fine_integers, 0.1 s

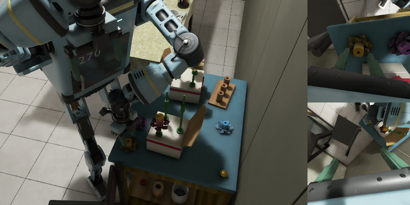R 395 -174 559, 0 0 -100, 0 100 0, 110. L 320 -54 51, 14 4 -99, -25 97 0, 47. Base. Camera 918 -437 1055, -51 44 -74, 64 77 1
39493,-17375,55942,12,31384,32,11000,31967,-5433,5112,-3832,29700,321,4700,0,0,0

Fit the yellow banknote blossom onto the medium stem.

39522,-17386,55894,15,31393,33,11000,31892,-5534,3925,-3821,29699,307,4700,-6,-11,2
